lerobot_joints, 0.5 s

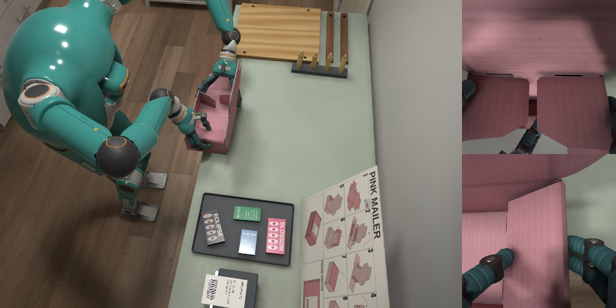R joints 114 59 -101 130 -126 66 18, 468 -95 62, 48 9 -87, 3 -100 -9, 52, tips 0 -35 145, 12 35 147, -12 35 146. L joints 113 64 -124 96 8 36 -29, 481 90 34, -8 -81 -59, 100 -10 1, 126, tips 0 75 144, 12 -73 146, -12 -85 139. Torso joints 424. Base. Camera 692 -752 1095, -11 50 -86, 99 16 -3
{"right_j1.pos": 114.3, "right_j2.pos": 59.1, "right_j3.pos": -101.0, "right_j4.pos": 130.2, "right_j5.pos": -126.2, "right_j6.pos": 65.8, "right_j7.pos": 17.6, "right_grip.pos": 42, "right_thumb_x.pos": 0.0, "right_thumb_y.pos": -34.7, "right_thumb_z.pos": 145.1, "right_index_x.pos": 11.5, "right_index_y.pos": 34.8, "right_index_z.pos": 146.9, "right_middle_x.pos": -11.5, "right_middle_y.pos": 35.1, "right_middle_z.pos": 146.5, "left_j1.pos": 112.5, "left_j2.pos": 63.7, "left_j3.pos": -123.8, "left_j4.pos": 96.4, "left_j5.pos": 7.7, "left_j6.pos": 36.4, "left_j7.pos": -29.4, "left_grip.pos": 100, "left_thumb_x.pos": 0.0, "left_thumb_y.pos": 75.2, "left_thumb_z.pos": 144.4, "left_index_x.pos": 11.5, "left_index_y.pos": -73.3, "left_index_z.pos": 145.7, "left_middle_x.pos": -11.5, "left_middle_y.pos": -84.7, "left_middle_z.pos": 138.9, "t1.pos": 423.5, "forward.pos": 0.0, "left.pos": 0.0, "turn_left.pos": 0.0}

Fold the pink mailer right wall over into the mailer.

{"right_j1.pos": 114.0, "right_j2.pos": 58.8, "right_j3.pos": -101.1, "right_j4.pos": 130.5, "right_j5.pos": -127.0, "right_j6.pos": 66.2, "right_j7.pos": 18.3, "right_grip.pos": 30, "right_thumb_x.pos": 0.0, "right_thumb_y.pos": -24.4, "right_thumb_z.pos": 143.1, "right_index_x.pos": 11.5, "right_index_y.pos": 24.3, "right_index_z.pos": 145.2, "right_middle_x.pos": -11.5, "right_middle_y.pos": 25.5, "right_middle_z.pos": 144.9, "left_j1.pos": 112.3, "left_j2.pos": 63.5, "left_j3.pos": -123.6, "left_j4.pos": 96.7, "left_j5.pos": 8.1, "left_j6.pos": 35.5, "left_j7.pos": -29.4, "left_grip.pos": 95, "left_thumb_x.pos": 0.0, "left_thumb_y.pos": 53.1, "left_thumb_z.pos": 151.1, "left_index_x.pos": 11.5, "left_index_y.pos": -48.4, "left_index_z.pos": 152.2, "left_middle_x.pos": -11.5, "left_middle_y.pos": -64.8, "left_middle_z.pos": 147.5, "t1.pos": 423.3, "forward.pos": -0.2, "left.pos": -0.1, "turn_left.pos": 0.0}
